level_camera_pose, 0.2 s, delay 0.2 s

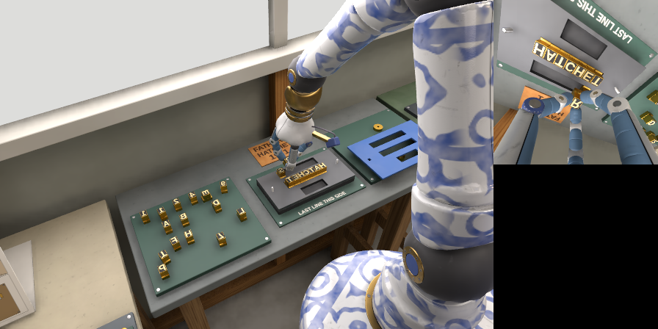R 65 601 633, -11 99 11, -89 -5 -45, 15, tips 0 -13 146, 14 8 147, -15 9 147. Base. Camera 665, -4 69 72, 100 6 0
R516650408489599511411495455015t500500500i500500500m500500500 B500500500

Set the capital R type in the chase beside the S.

R516655408489599509412495452000t500507497i487495494m513495494
